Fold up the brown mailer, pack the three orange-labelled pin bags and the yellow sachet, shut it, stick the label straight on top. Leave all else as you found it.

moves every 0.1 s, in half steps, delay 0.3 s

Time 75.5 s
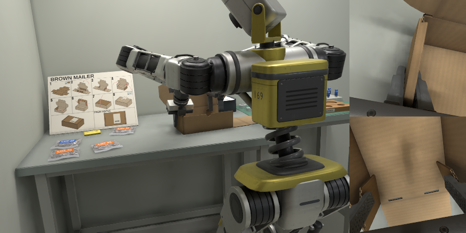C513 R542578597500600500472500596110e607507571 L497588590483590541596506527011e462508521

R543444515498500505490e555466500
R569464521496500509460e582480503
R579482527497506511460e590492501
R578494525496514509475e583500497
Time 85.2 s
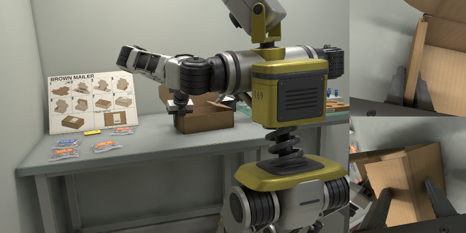C513 R549574605434574487571567521054e643522570 L497588590483590541596506527011e462508521

R496520502525508463500e454440503
R496520500525506463497e444446501
R497522499527506462500
R497526499527504462496
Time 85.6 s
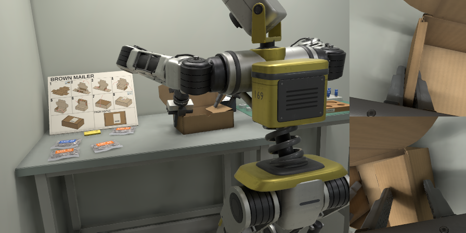C513 R548576605457590508588540526049e635509571 L497588590483590541596506527011e462508521

R501530502526502465500
R502536504527502467500
R509546504526500469500e444508499
R515546506522500474495e460522502
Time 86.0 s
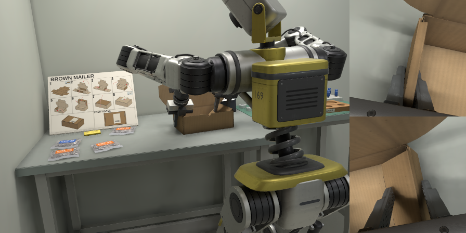C513 R549580605484594529596507528043e621500571 L497588590483590541596506527011e462508521

R520530507510500490500e496520505
R522516506499500503495e529516507
R520510507
R512504505498502501495
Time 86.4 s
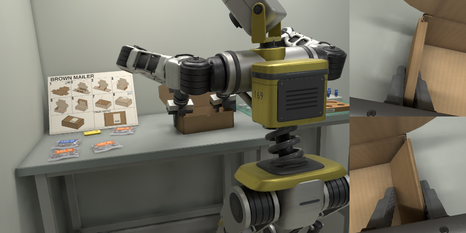C513 R551587606499590544595487528039e613502571 L497588590483590541596506527011e462508521

R506502503
R507502505499500498495
hold
R509502504499502498495
